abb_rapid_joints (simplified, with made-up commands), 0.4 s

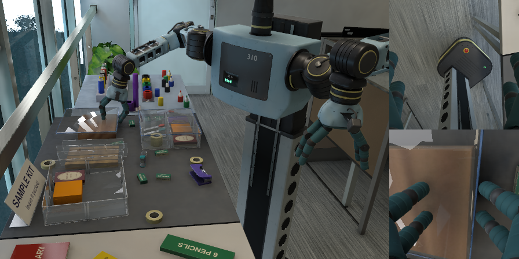R joints 93 127 -114 124 67 -63 -143, 259 -533 847, 19 -14 -97, -80 55 -24, 50, tips 19 -33 131, 19 33 131, -19 33 131, -19 -33 131. L joints 44 129 -33 135 -58 83 -30, 271 389 1064, 0 0 -100, 67 -74 0, 112, tips 19 66 131, 19 -66 131, -19 -66 131, -19 66 131. Torso joints 683. Base. Camera 985 691 1451, -63 -65 -42, -73 68 4
T_ROB_R: MoveAbsJ [93.4,127.3,-113.6,124.1,67.2,-62.8,-142.6], v10, fine, tool0;
T_ROB_R: g_MoveTo 50.2;
T_ROB_R: Set_thumb [18.6,-33.1,131.0];
T_ROB_R: Set_index [18.6,33.3,131.1];
T_ROB_R: Set_middle [-18.6,33.1,131.1];
T_ROB_R: Set_ring [-18.6,-33.2,130.8];
T_ROB_L: MoveAbsJ [44.4,129.4,-32.9,134.7,-58.1,83.3,-30.2], v10, fine, tool0;
T_ROB_L: g_MoveTo 111.7;
T_ROB_L: Set_thumb [18.6,66.1,131.0];
T_ROB_L: Set_index [18.6,-66.1,131.0];
T_ROB_L: Set_middle [-18.6,-66.1,131.0];
T_ROB_L: Set_ring [-18.6,66.1,131.0];
Set_torso [683.1];
Set_base [0.0,0.0,0.0];

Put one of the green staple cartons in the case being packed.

T_ROB_R: MoveAbsJ [93.9,129.7,-109.6,126.6,69.4,-66.9,-143.9], v50, fine, tool0;
T_ROB_R: g_MoveTo 50.0;
T_ROB_R: Set_thumb [18.6,-33.3,131.1];
T_ROB_R: Set_middle [-18.6,33.4,131.3];
T_ROB_R: Set_ring [-18.6,-32.7,130.3];
T_ROB_L: MoveAbsJ [44.4,129.4,-32.7,134.6,-58.0,83.5,-30.2], v10, fine, tool0;
Set_torso [682.3];
